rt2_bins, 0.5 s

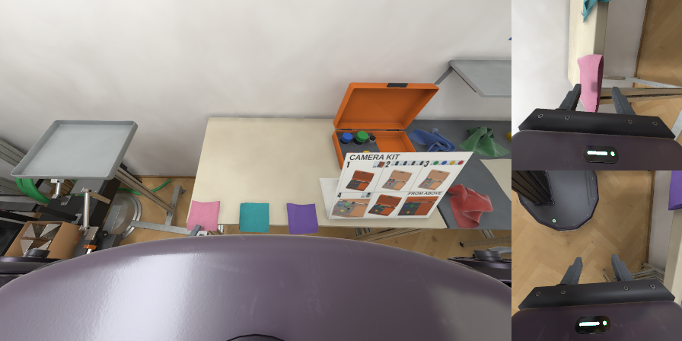R 102 -337 -9, 20 15 -97, 98 -2 20, 55. L 243 229 -1, 90 -26 -35, -36 0 -93, 58. Base. Head 0 60. Camera 117 -1 727, 50 0 -87, 0 -100 0

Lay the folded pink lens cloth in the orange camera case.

0 128 128 128 128 128 128 128 147 124 130 128 128 128 130 128 128 128 128 128
